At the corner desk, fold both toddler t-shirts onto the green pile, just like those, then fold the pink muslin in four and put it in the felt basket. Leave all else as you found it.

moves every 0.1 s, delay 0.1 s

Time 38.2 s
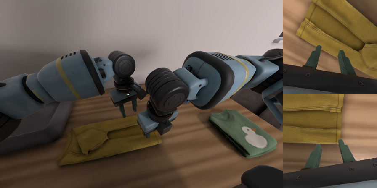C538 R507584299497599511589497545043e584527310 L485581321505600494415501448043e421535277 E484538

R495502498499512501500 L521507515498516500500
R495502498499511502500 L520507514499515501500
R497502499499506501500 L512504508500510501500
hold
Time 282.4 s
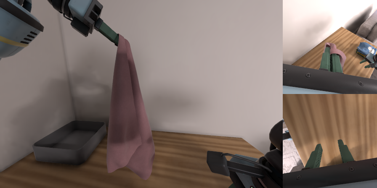C512 R542574285489597523515479597041e622532251 L481476331572551547546516412003e404513287 E508512

hold
hold
hold
hold
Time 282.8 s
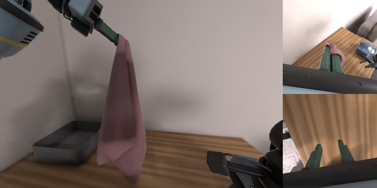C512 R542574285489597523515479597041e622532251 L481476331572551547546516412003e404513287 E508512

hold
hold
hold
hold
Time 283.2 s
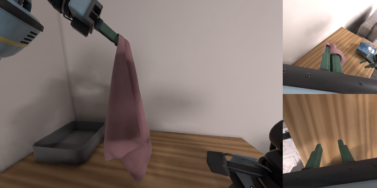C512 R542574285489597523515479597041e622532251 L481476331572551547546516412003e404513287 E508512

hold
hold
hold
hold
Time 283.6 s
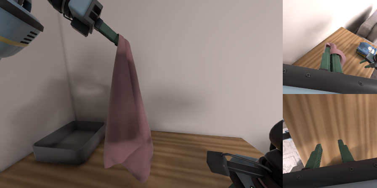C512 R542574285489597523515479597041e622532251 L481476331572551547546516412003e404513287 E508512

hold
hold
hold
hold
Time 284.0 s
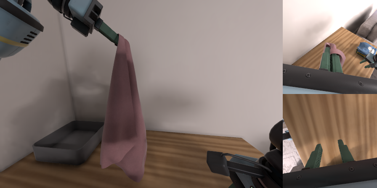C512 R542574285489597523515479597041e622532251 L481476331572551547546516412003e404513287 E508512

hold
hold
hold
hold
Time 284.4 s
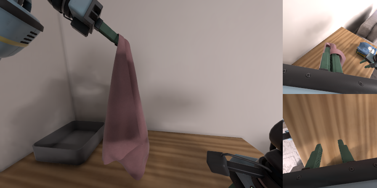C512 R542574285489597523515479597041e622532251 L481476331572551547546516412003e404513287 E508512

hold
hold
hold
hold
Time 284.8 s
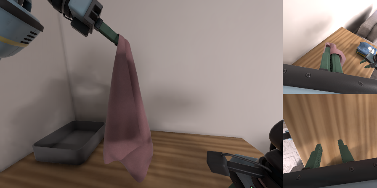C512 R542574285489597523515479597041e622532251 L481476331572551547546516412003e404513287 E508512

hold
hold
hold
hold
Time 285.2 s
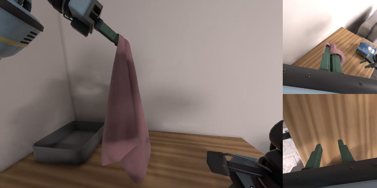C512 R542574285489597523515479597041e622532251 L481476331572551547546516412003e404513287 E508512

hold
hold
hold
hold
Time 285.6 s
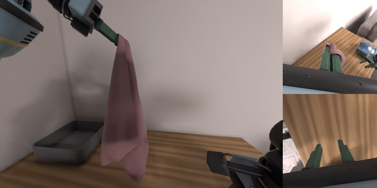C512 R542574285489597523515479597041e622532251 L481476331572551547546516412003e404513287 E508512

hold
hold
hold
hold
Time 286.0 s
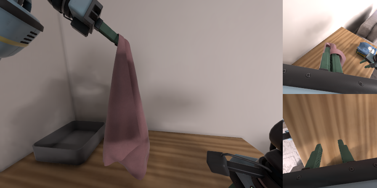C512 R542574285489597523515479597041e622532251 L481476331572551547546516412003e404513287 E508512

hold
hold
hold
hold
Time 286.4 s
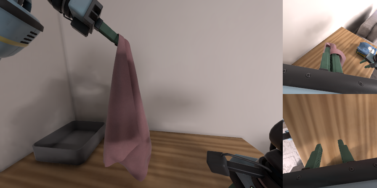C512 R542574285489597523515479597041e622532251 L481476331572551547546516412003e404513287 E508512

hold
hold
hold
hold
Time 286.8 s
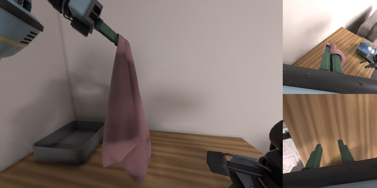C512 R542574285489597523515479597041e622532251 L481476331572551547546516412003e404513287 E508512

hold
hold
hold
hold
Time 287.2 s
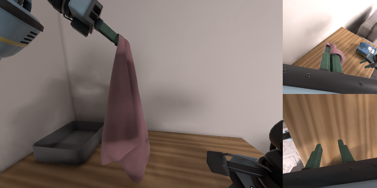C512 R542574285489597523515479597041e622532251 L481476331572551547546516412003e404513287 E508512

hold
hold
hold
hold
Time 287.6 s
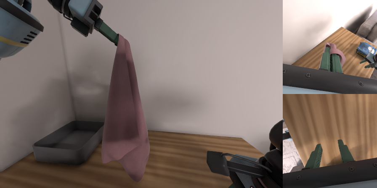C512 R542574285489597523515479597041e622532251 L481476331572551547546516412003e404513287 E508512

hold
hold
hold
hold
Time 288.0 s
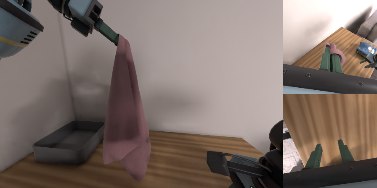C512 R542574285489597523515479597041e622532251 L481476331572551547546516412003e404513287 E508512

hold
hold
hold
hold
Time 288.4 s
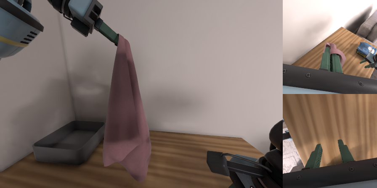C512 R542574285489597523515479597041e622532251 L481476331572551547546516412003e404513287 E508512

hold
hold
hold
hold
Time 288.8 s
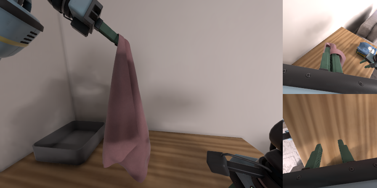C512 R542574285489597523515479597041e622532251 L481476331572551547546516412003e404513287 E508512

hold
hold
hold
hold
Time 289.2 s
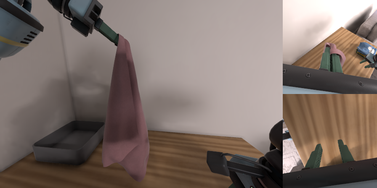C512 R542574285489597523515479597041e622532251 L481476331572551547546516412003e404513287 E508512

hold
hold
hold
hold
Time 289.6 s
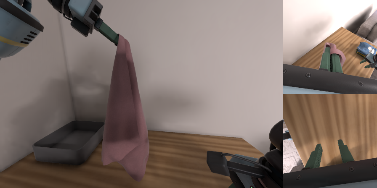C512 R542574285489597523515479597041e622532251 L481476331572551547546516412003e404513287 E508512

hold
hold
hold
hold
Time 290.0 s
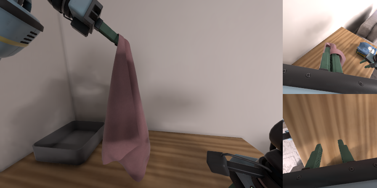C512 R542574285489597523515479597041e622532251 L481476331572551547546516412003e404513287 E508512

hold
hold
hold
hold
R497493508498498506500
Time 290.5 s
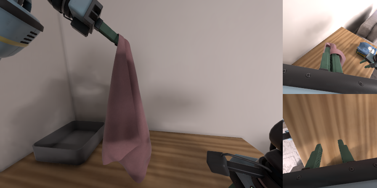C512 R542574285489597523515479597041e622532251 L481476331572551547546516412003e404513287 E508512

R493486517497495511497
R492484521497494513500
R491484520497494513500
R490485519496495514500
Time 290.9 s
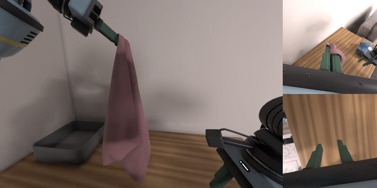C512 R540568292473595517511485598038e622534251 L481476331572551547546516412003e404513287 E508512

R490486519496495514500
R490487519497494513500
R489488518497494513500
R488488517496495514497e495507508
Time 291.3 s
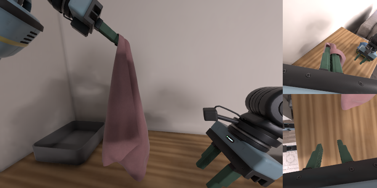C512 R535562300453588508504493600038e621538254 L481476331572551547546516412003e404513287 E508512

R489490516496495513500
R488491516497494513500
R487493516497495513500
R487494515497496513500
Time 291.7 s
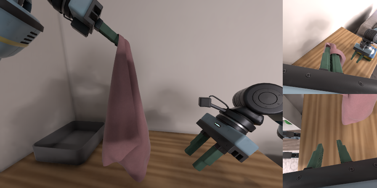C512 R530558307437577499497499600035e618542258 L481476331572551547546516412003e404513287 E508512

R487494515498496512500
R486494514499496512500
R486494514499496512497
R485496514499496512500
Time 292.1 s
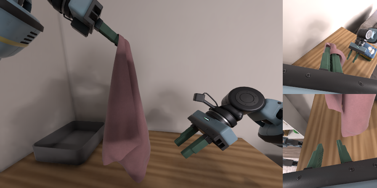C512 R524555313424564492491501600034e614547263 L481476331572551547546516412003e404513287 E508512

R484496514499497511500e488509511
R484496513498497511500e487509511
R484496513498496512500e485512512
R484497513499496512500
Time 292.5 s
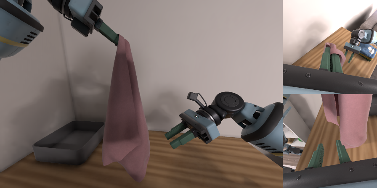C512 R517554319415550486485501599032e608552268 L481476331572551547546516412003e404513287 E508512

R483498512499497511500
R482498511498497511500
R483499511499497511500
R490500507499498507500
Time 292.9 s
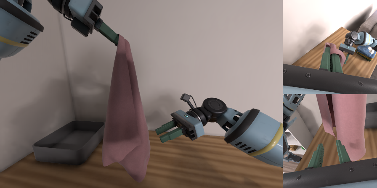C512 R510553324408535480479501598032e601558274 L481476331572551547546516412003e404513287 E508512

hold
hold
R500500500
hold
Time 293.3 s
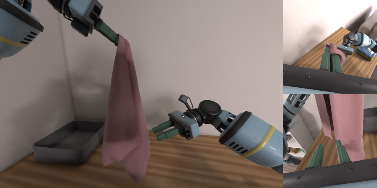C512 R508553326407531479478500598032e598560275 L481476331572551547546516412003e404513287 E508512

hold
hold
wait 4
R489504498
R478509496
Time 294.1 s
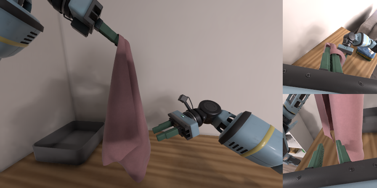C512 R507553326407531480479500598032e598560275 L481476331572551547546516412003e404513287 E508512

R475511495e492504504
R478509496e493501504
R481506496
R484506497
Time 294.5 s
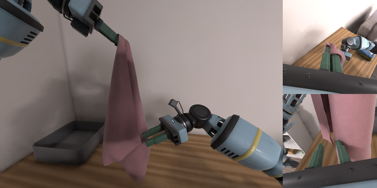C512 R497557323407531479478501598032e594561277 L481476331572551547546516412003e404513287 E508512

R486505497
R486505497
R487504497
R489504498
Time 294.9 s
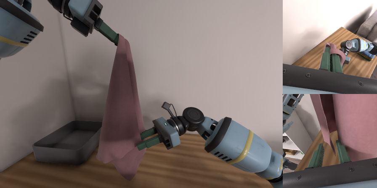C512 R491559322407531479478500598032e592563278 L481476331572551547546516412003e404513287 E508512

R492503498
R494502498
hold
R499500500
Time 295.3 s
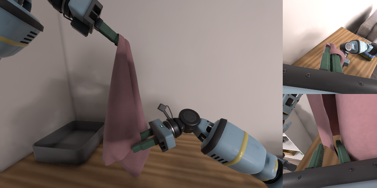C512 R488560321407531479478500598032e590564279 L481476331572551547546516412003e404513287 E508512

hold
hold
hold
hold
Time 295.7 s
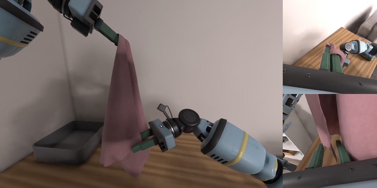C512 R488560321407531479478500598032e590564279 L481476331572551547546516412003e404513287 E508512

R499500500500500500489
R499500500500500500479
R499501500
R499501500500500500488
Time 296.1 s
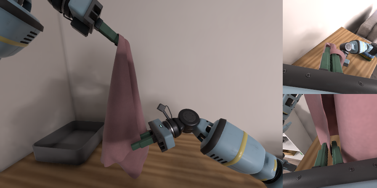C512 R487560321407531479478500598011e589564279 L481476331572551547546516412003e404513287 E508512

hold
R499500500
hold
hold
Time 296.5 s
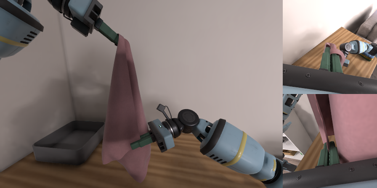C512 R487560321407531479478500598002e589564279 L481476331572551547546516412003e404513287 E508512

hold
hold
hold
hold
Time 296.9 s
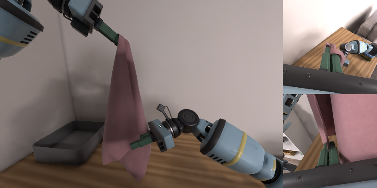C512 R487560321407531479478500598002e589564279 L481476331572551547546516412003e404513287 E508512

hold
hold
hold
hold
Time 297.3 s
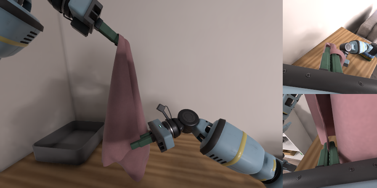C512 R487560321407531479478500598002e589564279 L481476331572551547546516412003e404513287 E508512

hold
hold
hold
hold
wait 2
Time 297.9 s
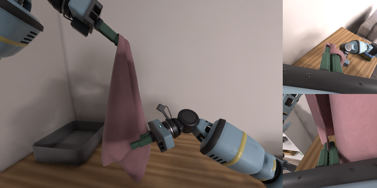C512 R487560321407531479478500598002e589564279 L481476331572551547546516412003e404513287 E508512

hold
hold
hold
hold
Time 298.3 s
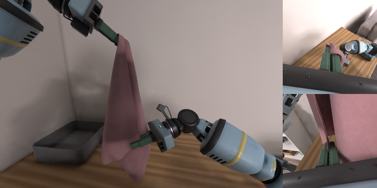C512 R487560321407531479478500598002e589564279 L481476331572551547546516412003e404513287 E508512

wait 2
R506498498502503498500 L497499499500501501500
R511496496503505496500e518488493 L493499499501502503500
R516494495503506495500 L492499498501502503500
R517493495502506495500 L491500498501501503500
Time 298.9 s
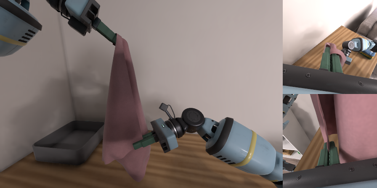C512 R490559320408535485483498599002e593562278 L480476330571553546544518412003e404513287 E508512

R518492496503506495500 L490501498501501503500
R519491495503506495500 L490501498501502503500
R521490494503506495500 L490501497501502503500
R522488494503506495500e520482486 L489502497501501503500
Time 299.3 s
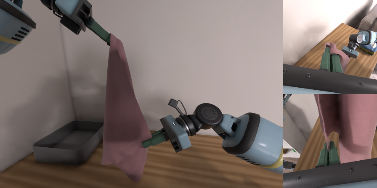C512 R498556318409542495492495600002e602556273 L475476329570555545541521411003e402512286 E508512

R522487494503507495500 L489503497501501503500
R522486494502507495500 L489504497501502504500
R523485494502506495500 L489505497501502504500
R524483494503506495500 L489506496501502503500
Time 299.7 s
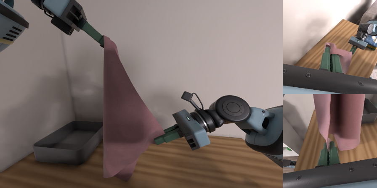C512 R508550316413549506502491600002e611549267 L471478328568558545538525411003e400513285 E508512

R523483494503506495500 L489507496501502503500
R522482494503506495500e513482484 L490508496501502503500
R522480494503506495500e512481483 L491509496501501503500
R522479494503506495500 L491509495501501503500
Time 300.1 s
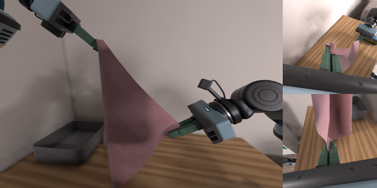C512 R518542313418555516510486599002e617542260 L466481326567560544535528410003e396515284 E508512

R522479494503506495500 L492509495501502503500
R521478495502507494500 L492510495501502503500
R519478495502507495500 L493511495501502503500e489505496
R519477495503506495500 L494512495501502504500
